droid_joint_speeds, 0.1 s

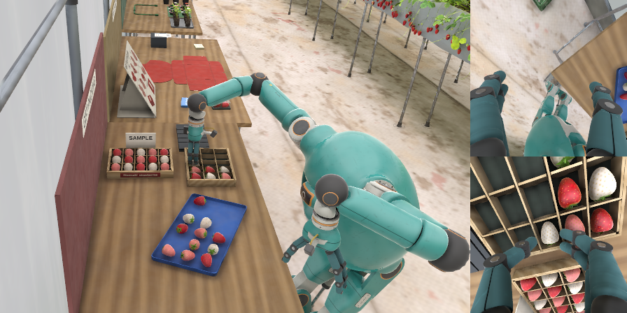R joints 75 105 -50 107 103 -85 -41, 437 -444 58, -1 0 -100, 40 91 0, 35, tips 0 -27 146, 12 25 147, -12 26 147. L joints 140 111 -87 111 -66 110 -21, 377 412 225, 0 0 -100, 59 -81 0, 126, tips 0 75 145, 12 -74 147, -12 -74 147. Torso joints 394. Camera 905 1157 1027, -32 -81 -50, -94 32 8

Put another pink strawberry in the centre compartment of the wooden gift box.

[0.29, -0.49, 0.18, 0.08, -0.17, -0.43, 0.39, 0.63, 0.000, 0.000, 0.000, 0.000, 0.000, 0.000, 0.000, 0.000, 0.000, -0.01, -0.01, -0.01, -0.02, -0.01, -0.01, -0.01, 0.00, 0.000, 0.000, 0.000, 0.000, 0.000, 0.000, 0.000, 0.000, 0.000, 0.000]
